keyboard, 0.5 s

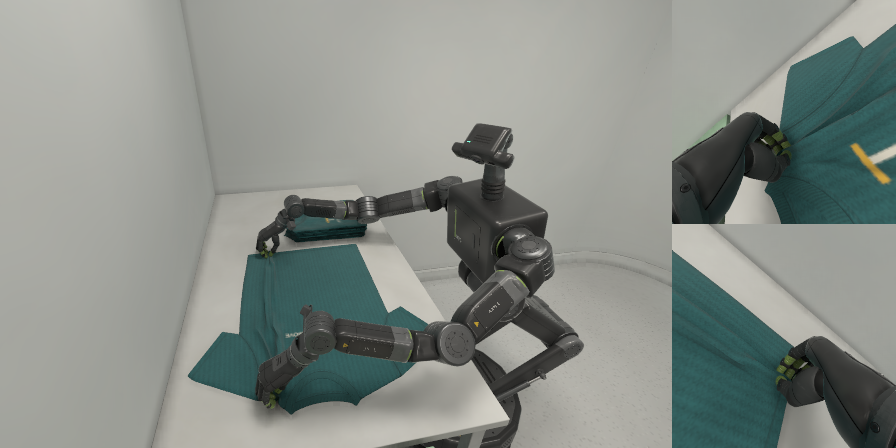R -258 769 1144, -1 100 -1, -98 -2 -19, 2, tips 17 44 121, 21 61 125, 4 61 124, -12 59 122, -28 61 109. L -140 770 548, -1 100 0, 98 1 19, 0, tips 17 -47 120, 20 -61 124, 4 -59 124, -12 -59 122, -28 -61 109. Base. Camera 784, 0 48 88, 100 0 0

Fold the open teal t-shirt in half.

R> r1 x1 thumb 1 3 -2 index 0 -2 -2 middle 0 -3 -1 ring 0 -2 0 little 0 -2 0 L> r1 thumb 0 -4 -3 index 0 3 0 middle 1 3 -1 ring 0 3 0 little 0 2 0
